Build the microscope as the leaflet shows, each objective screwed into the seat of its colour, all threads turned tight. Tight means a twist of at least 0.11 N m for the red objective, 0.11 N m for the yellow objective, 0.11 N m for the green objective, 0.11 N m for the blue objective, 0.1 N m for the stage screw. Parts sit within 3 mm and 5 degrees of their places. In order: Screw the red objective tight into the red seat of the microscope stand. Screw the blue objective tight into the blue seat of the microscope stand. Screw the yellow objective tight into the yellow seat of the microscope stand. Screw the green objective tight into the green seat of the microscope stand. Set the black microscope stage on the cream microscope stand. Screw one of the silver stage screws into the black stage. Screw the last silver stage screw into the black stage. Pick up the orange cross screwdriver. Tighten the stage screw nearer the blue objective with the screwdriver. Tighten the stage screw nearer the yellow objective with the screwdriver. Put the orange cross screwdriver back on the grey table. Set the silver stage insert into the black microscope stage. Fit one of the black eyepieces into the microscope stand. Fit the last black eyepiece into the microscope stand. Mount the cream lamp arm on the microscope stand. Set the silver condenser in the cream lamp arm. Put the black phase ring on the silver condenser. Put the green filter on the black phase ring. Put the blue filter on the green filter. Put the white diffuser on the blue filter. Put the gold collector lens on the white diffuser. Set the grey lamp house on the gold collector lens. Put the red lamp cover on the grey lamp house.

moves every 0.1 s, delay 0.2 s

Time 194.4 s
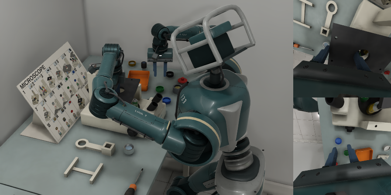C534 R514751652500600501400500503032e577718686 L466746600500600498521502598075e466697525

L497504512
hold
hold
hold
hold
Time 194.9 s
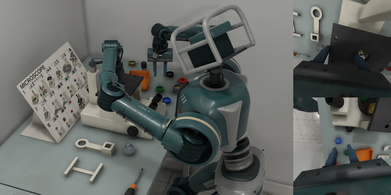C534 R514751652500600501400500503032e577718686 L465749611499600498534502594075e470700536

L500498500502500500500
hold
hold
hold
L500501501502500499500
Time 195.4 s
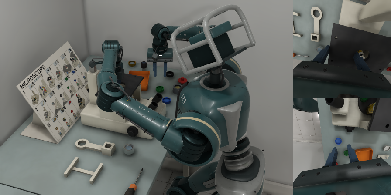C534 R514751652500600501400500503032e577718686 L465749611499600499533501594075e470700536

L500506501
L499508501
L499508501
L500507501
L501506501502500499500
L500505501
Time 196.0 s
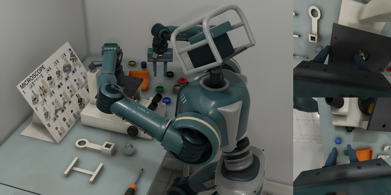C534 R514751652500600501400500503032e577718686 L464753611499600500533501594075e469702536

L500504500
L500504500
L500505500
L500505499
hold
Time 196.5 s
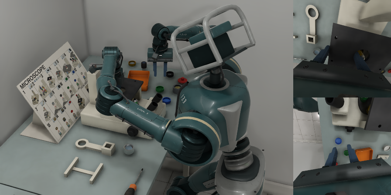C534 R514751652500600501400500503032e577718686 L464756612499600501534500594075e468704535

hold
L500498500
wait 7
L500498500501500500510
L500500500500500500509
hold
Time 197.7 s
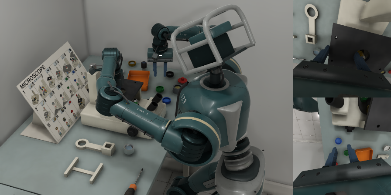C534 R514751652500600501400500503032e577718686 L464757612500600500534500594075e468704536

hold
hold
hold
R495496509500498500495 L500491498
R488493519500497500500 L500482494
R481497530500494500500 L500480484500499500500
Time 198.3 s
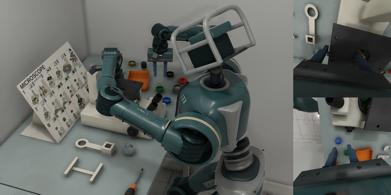C534 R514751652500600501400500503032e577718686 L464757612500600500534500594084e468704536

R476504537500492500500 L499484472
R473509542500490500500 L497489460500499500500
R473511543500488500500 L497491451499499500500
R473513543500487501500 L497494447499498500500
R473515543501486501500 L498497448499498500500
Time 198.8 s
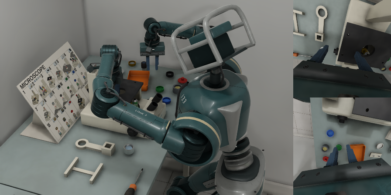C534 R504751668501600501400501492027e573718686 L464749601500600500533500595084e465700525

R473517543501486500500 L497499448500498500500
R473518543501486500500 L497500447500498500500
R473519542500487501500 L497502447499498500500
R474520541500488501500 L497504448499498500500
R475522539501490501500 L497507449
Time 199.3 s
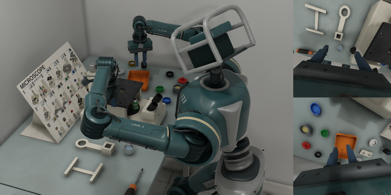C534 R490759691501600501406501467027e562720685 L462747573499600501529500596084e461699497

R477523535501491501500 L498509454499499499500
R483521525501494500500 L498511467
R490517516501496500500 L499511480499499500500
R495509508 L500507491
hold
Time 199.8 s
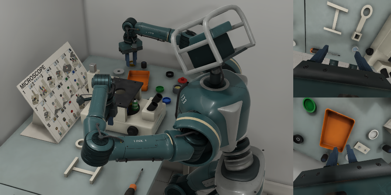C534 R478770709501600500413501452027e547723681 L461751549500600500527500596084e465704473

hold
hold
B500498502
B500493507
B500486515
